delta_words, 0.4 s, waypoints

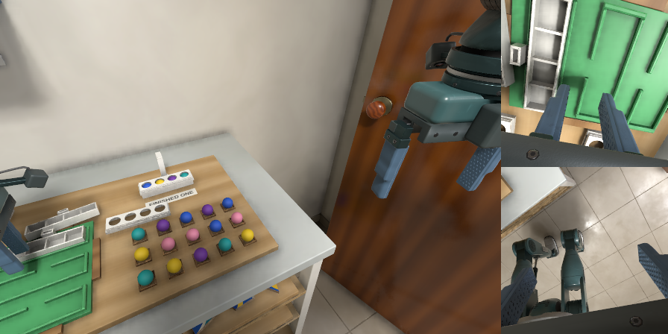R 222 193 235, 0 100 0, 99 0 12, 110. L -409 372 250, 0 100 0, 46 0 -89, 33. Base. Camera 448, 0 58 81, 100 0 0

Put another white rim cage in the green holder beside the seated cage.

R right 0 L right 1 up 6 away 30 tipnear 2 ccw 2 tipright 1 open 20 B500500500
